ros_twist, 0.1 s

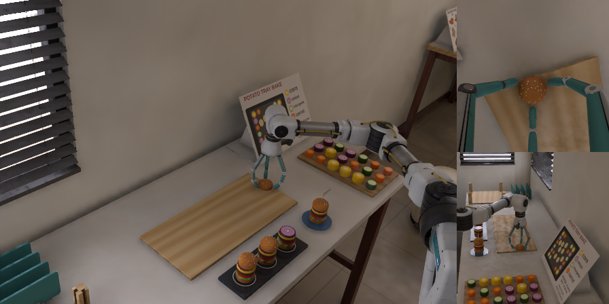R 590 -526 32, 0 0 -100, -25 97 0, 67, tips 0 -40 199, 34 20 200, -35 20 199. Base. Camera 425 960 1113, 18 -82 -54, -96 -27 9

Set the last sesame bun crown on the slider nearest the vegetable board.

twist: {linear: {x: 0.000, y: 0.000, z: 0.000}, angular: {x: 0.00, y: 0.00, z: 0.00}}
gripper: {position: 0.060}
thumb: {thumb_x: 0.000, thumb_y: -0.056, thumb_z: 0.000}
index: {index_x: 0.057, index_y: 0.026, index_z: 0.000}
middle: {middle_x: -0.057, middle_y: 0.039, middle_z: 0.000}
cmd_vel: {linear: {x: 0.000, y: 0.000}, angular: {z: 0.00}}
